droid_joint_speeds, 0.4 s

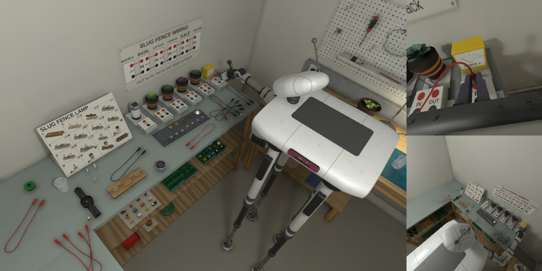R joints 82 78 -83 80 -101 37 -2, 868 -408 930, 84 -3 -54, -4 -100 0, 10. Torso joints 615. Base. Camera -90 969 2166, 39 -53 -76, -74 -67 9

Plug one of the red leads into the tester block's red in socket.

[0.00, -0.01, -0.01, 0.01, -0.02, -0.01, 0.01, 1.00, 0.000, 0.000, 0.000, 0.000]
